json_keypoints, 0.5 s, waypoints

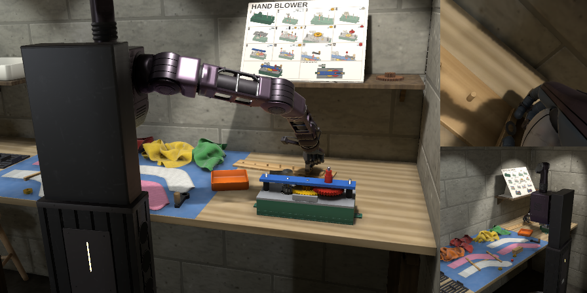R 473 -529 13, 1 0 -100, 97 -25 1, 14, tips 14 21 90, 14 59 91, 5 37 63, -8 34 56, -18 33 50. Base. Camera -1077 -582 579, 93 23 -29, 23 -97 -4
{"arm": {"points": [472.8, -528.6, 132.9, 456.7, -524.5, 12.8, 490.0, -533.2, 13.0], "thumb": [13.8, 20.7, 90.2], "index": [14.5, 59.0, 90.8], "middle": [5.3, 36.6, 62.6], "ring": [-8.4, 33.8, 55.6], "little": [-18.1, 32.8, 50.4]}, "base": [0.0, 0.0, 0.000]}

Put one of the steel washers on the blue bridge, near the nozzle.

{"arm": {"points": [472.8, -528.7, 130.1, 460.2, -525.6, 10.1, 485.5, -532.2, 10.1], "thumb": [14.8, 25.7, 90.2], "index": [14.5, 52.6, 91.9], "middle": [5.3, 36.6, 62.2], "ring": [-8.5, 33.3, 55.2], "little": [-17.9, 32.9, 50.5]}, "base": [0.1, -0.1, 0.000]}
